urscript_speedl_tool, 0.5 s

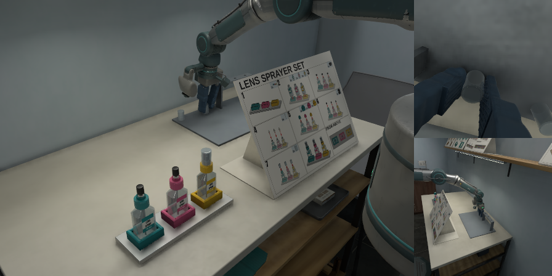R -17 502 1153, -12 99 12, -70 0 -72, 22. Base. Camera 532, 0 48 88, 100 1 0

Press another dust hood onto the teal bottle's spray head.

speedl(in_tool([0.004, 0.009, -0.061, 0.00, 0.00, 0.00]), a=5)
rq_move(218)
set_base([0.000, 0.000, 0.000])
